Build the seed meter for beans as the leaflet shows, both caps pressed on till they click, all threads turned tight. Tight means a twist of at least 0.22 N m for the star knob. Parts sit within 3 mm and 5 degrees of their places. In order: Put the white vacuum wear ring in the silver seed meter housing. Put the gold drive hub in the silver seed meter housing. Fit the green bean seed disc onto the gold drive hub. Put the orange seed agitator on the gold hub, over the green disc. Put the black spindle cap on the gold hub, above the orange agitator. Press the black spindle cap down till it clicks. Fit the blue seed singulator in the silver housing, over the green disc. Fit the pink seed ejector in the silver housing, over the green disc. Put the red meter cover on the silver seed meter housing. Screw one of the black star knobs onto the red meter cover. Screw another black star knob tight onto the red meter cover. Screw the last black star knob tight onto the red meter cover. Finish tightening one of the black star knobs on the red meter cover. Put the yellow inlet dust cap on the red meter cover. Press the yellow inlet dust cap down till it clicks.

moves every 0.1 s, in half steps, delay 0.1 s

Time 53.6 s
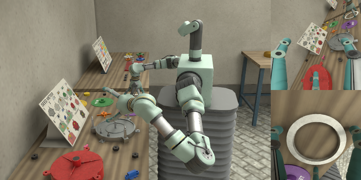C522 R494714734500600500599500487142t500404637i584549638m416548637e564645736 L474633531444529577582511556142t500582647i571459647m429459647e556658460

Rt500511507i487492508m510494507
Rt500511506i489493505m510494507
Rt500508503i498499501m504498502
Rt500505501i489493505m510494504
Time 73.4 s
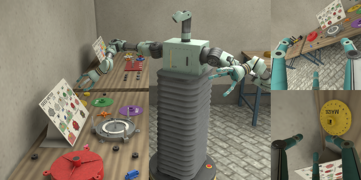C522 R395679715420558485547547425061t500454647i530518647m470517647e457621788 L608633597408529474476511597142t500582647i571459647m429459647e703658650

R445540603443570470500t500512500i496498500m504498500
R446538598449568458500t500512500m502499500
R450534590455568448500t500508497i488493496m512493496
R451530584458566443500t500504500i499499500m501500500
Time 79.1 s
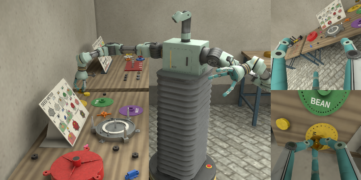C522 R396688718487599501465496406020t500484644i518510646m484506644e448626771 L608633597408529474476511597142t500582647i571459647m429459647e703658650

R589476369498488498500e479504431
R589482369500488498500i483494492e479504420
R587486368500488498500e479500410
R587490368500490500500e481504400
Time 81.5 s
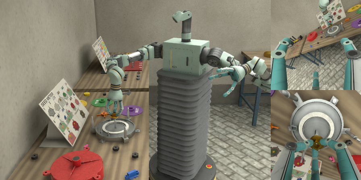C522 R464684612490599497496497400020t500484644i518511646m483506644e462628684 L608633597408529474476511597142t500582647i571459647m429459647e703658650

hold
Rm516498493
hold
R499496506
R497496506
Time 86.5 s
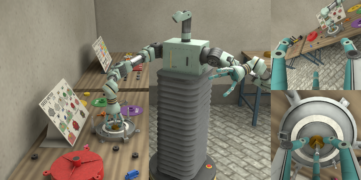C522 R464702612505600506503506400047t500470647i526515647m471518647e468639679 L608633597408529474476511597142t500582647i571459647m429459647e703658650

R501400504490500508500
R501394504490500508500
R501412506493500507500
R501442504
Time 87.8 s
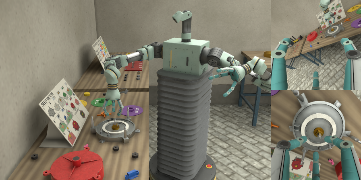C522 R460685617494599492503492400062t500461647i534519647m466519647e455631695 L608633597408529474476511597142t500582647i571459647m429459647e703658650

R444512597459500533500
R448512598461500535500
R450512598464502538500
R452512599466502540500
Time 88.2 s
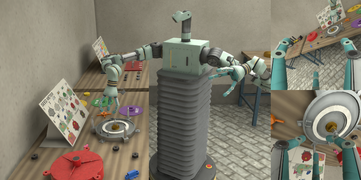C522 R451687631477593472506472404065t500460647i535520647m465520646e447637718 L608633597408529474476511597142t500582647i571459647m429459647e703658650

R454512599468502541500
R458512600469502543500
R461512598471504543500
R464512601475504546500
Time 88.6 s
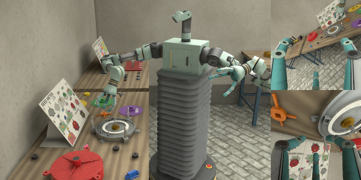C522 R443689645458580458512459410065t500459647i535520647m465520646e445641738 L608633597408529474476511597142t500582647i571459647m429459647e703658650

R463512605479506547500
R463512615490506539500
R463514625503508527500
R465512626519508508500
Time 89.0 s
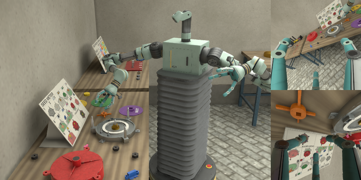C522 R437691660441565452520454414065t500459647i535520647m465520646e446642755 L608633597408529474476511597142t500582647i571459647m429459647e703658650

R467510620531508490500
R472508611537508477500
R476506603539508469500
R481508600537506464500
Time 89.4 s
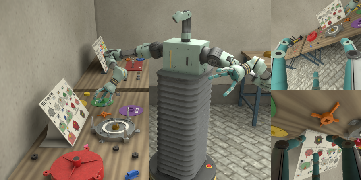C522 R432693678441573464515466407065t500459647i535520647m465520646e448635767 L608633597408529474476511597142t500582647i571459647m429459647e703658650

R482506601536504460500
R484508603533504457500
R486506603531504455500
R490508606529502455500
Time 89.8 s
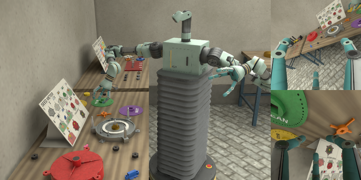C522 R430695694457588481507482402065t500459647i535520647m465520646e450629775 L608633597408529474476511597142t500582647i571459647m429459647e703658650

R492508606525502454500
R495508607522500451500
R497508607518500450500
R499506598515500454500
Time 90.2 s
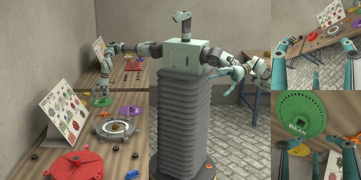C522 R429697710479598494504494400065t500459647i535520647m465520646e453624783 L608633597408529474476511597142t500582647i571459647m429459647e703658650

R500506582512500461500
R501502555507500475500
hold
hold
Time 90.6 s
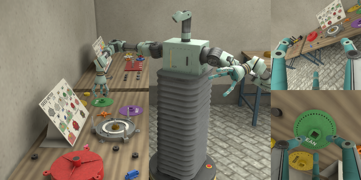C522 R429699722498600499503499400065t500459647i535520647m465520646e455622786 L608633597408529474476511597142t500582647i571459647m429459647e703658650

hold
hold
R502498502
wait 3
R504500501
hold
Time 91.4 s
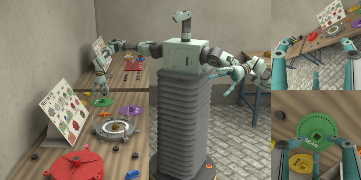C522 R430699723500600500503500400065t500459647i535520647m465520646e455622786 L608633597408529474476511597142t500582647i571459647m429459647e703658650

hold
hold
hold
R502516500
R502536498
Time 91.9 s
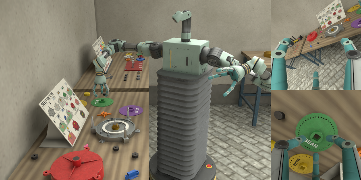C522 R430699723500600500503500400065t500459647i535520647m465520646e455622786 L608633597408529474476511597142t500582647i571459647m429459647e703658650

R502554498
R502562498
R504556499500500500500
R504544501
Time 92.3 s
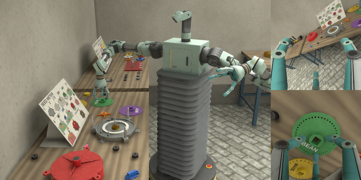C522 R430708723500600500503500400065t500459647i535520647m465520646e454624784 L608633597408529474476511597142t500582647i571459647m429459647e703658650

R502526500
R502512502500500500500
hold
R502500502t500505500i496498500m504498500
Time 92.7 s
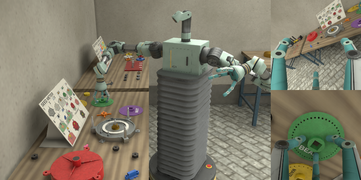C522 R430711723500600500503500400065t500459647i535520647m465520646e454625783 L608633597408529474476511597142t500582647i571459647m429459647e703658650

Rt500513500i489494500m510494500
Rm510494500
Rt500512500i489494500m510494500
Rt500501500i499500500m504498500
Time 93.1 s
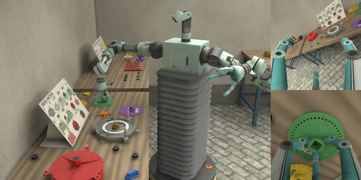C522 R430711723500600500503500400045t500471647i527516647m474515647e454625783 L608633597408529474476511597142t500582647i571459647m429459647e703658650

Rt500507497i492495497m508496497
Rt500520491i476485488m523487488
Rt500531484i463478476m535480476
Rt500533482i461477472m538478473
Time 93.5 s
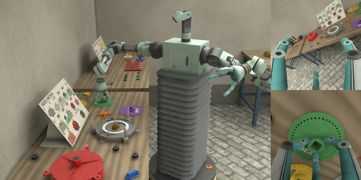C522 R430712723500600500503500400041t500473646i525515646m475514646e454625783 L608633597408529474476511597142t500582647i571459647m429459647e703658650

Ri462477473
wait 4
R502496500
hold
hold
R500468498
R502442492
R499414465
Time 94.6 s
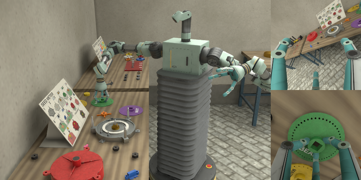C522 R430709722500600500503500400041t500473646i525515646m476514646e454625784 L608633597408529474476511597142t500582647i571459647m429459647e703658650

R499404433
R499410400
R500422376
R504436362e457528386
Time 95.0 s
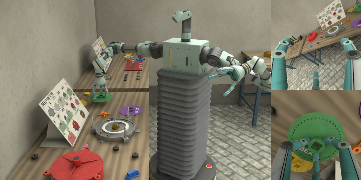C522 R430696710500600500503500400041t500473646i525515646m476514646e450627777 L608633597408529474476511597142t500582647i571459647m429459647e703658650

R507446357e459520374
R514454354500498500500e465516367
R518460353
R525468352
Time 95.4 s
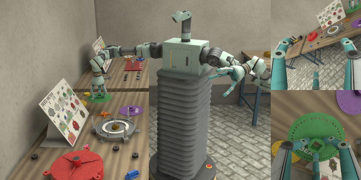C522 R431689689500600500503500400041t500473646i525515646m476514646e445630758 L608633597408529474476511597142t500582647i571459647m429459647e703658650

R531472351
R537480350
R543484352
R549490355
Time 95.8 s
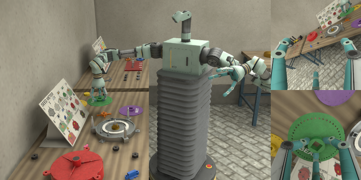C522 R436686666501600501504501400041t500473646i525515646m476514646e443631736 L608633597408529474476511597142t500582647i571459647m429459647e703658650

R555492356
R560496359
R566496362
R571496365
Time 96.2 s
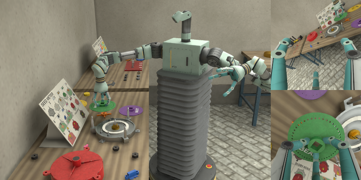C522 R444686644500600501504501400041t500473646i525515646m476514646e447631714 L608633597408529474476511597142t500582647i571459647m429459647e703658650

R575496368498498502500
R580496369
R583496376
R578496391
